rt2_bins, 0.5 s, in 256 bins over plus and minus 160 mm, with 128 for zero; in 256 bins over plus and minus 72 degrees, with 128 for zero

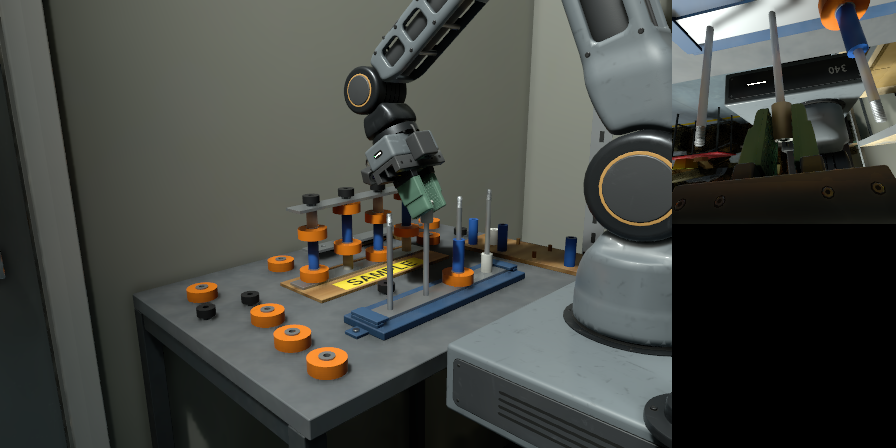R 334 50 1013, -54 0 -84, -1 -100 0, 17. Base. Camera -170 634 1182, 75 -62 -25, -64 -77 -3

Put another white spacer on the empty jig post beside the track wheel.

0 128 128 98 128 128 128 254 128 128 128
